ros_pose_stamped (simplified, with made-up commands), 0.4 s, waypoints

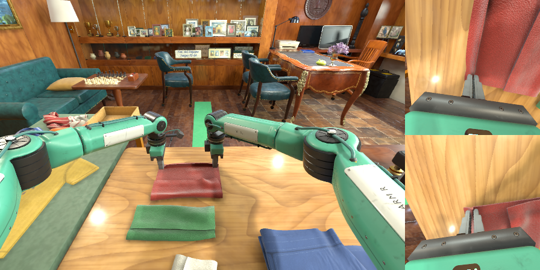R 757 -54 796, 0 0 -100, -100 -5 0, 7. L 746 175 796, 1 -1 -100, -100 -6 -1, 3. Base. Head 0 32. Camera 145 1 1327, 85 0 -53, 0 -100 0
right_pose: {position: {x: 0.7572, y: -0.0537, z: 0.7960}, orientation: {x: 0.726, y: -0.688, z: 0.001, w: 0.001}}
right_gripper: {position: 0.0069}
left_pose: {position: {x: 0.7455, y: 0.1748, z: 0.7957}, orientation: {x: -0.727, y: 0.686, z: -0.005, w: 0.000}}
left_gripper: {position: 0.0029}
base: {forward: 0.0000, left: 0.0000, turn_left: 0.000}
head: {pan: -0.001, tilt: 0.557}

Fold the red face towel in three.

right_pose: {position: {x: 0.7561, y: -0.0543, z: 0.7963}, orientation: {x: 0.726, y: -0.687, z: -0.001, w: 0.003}}
right_gripper: {position: 0.0039}
left_pose: {position: {x: 0.7441, y: 0.1750, z: 0.7960}, orientation: {x: -0.727, y: 0.686, z: -0.001, w: 0.001}}
left_gripper: {position: 0.0044}
base: {forward: -0.0002, left: 0.0000, turn_left: 0.000}
